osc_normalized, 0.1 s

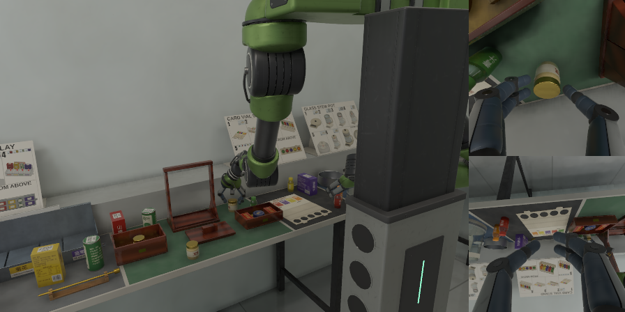R 328 -201 166, 70 4 -71, -6 100 0, 20, tips 0 -19 146, 12 18 147, -12 18 147. L 698 73 54, 30 -15 -94, 45 89 0, 50, tips 0 34 145, 12 -33 146, -12 -33 146. Base. Camera -577 626 664, 88 -39 -27, -42 -91 -4

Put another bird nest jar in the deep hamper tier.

[0.000, 0.000, 0.000, 0.000, 0.000, 0.000, 0.68, 0.000, 0.000, 0.000, 0.000, 0.000, 0.000, 0.000, 0.000, 0.000, 0.001, 0.001, -0.002, 0.000, 0.000, 0.000, 0.20, 0.000, 0.000, 0.000, 0.000, 0.000, 0.000, 0.000, 0.000, 0.000, 0.000, 0.000, 0.000]
